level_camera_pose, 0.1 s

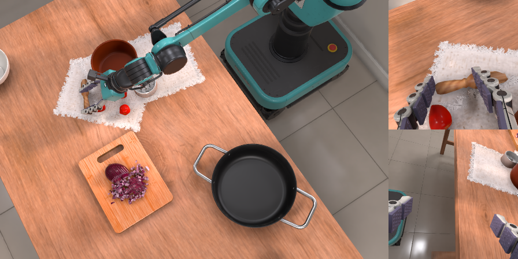R -124 1177 1033, 22 65 -73, -91 -13 -39, 116. L -407 1284 530, -77 63 -8, -16 -7 99, 61. Camera 1315, -4 95 31, 100 4 0
R469794508522565427409487461116 L398821382423563492484493599061

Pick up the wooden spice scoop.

L400815381423563492484493599051
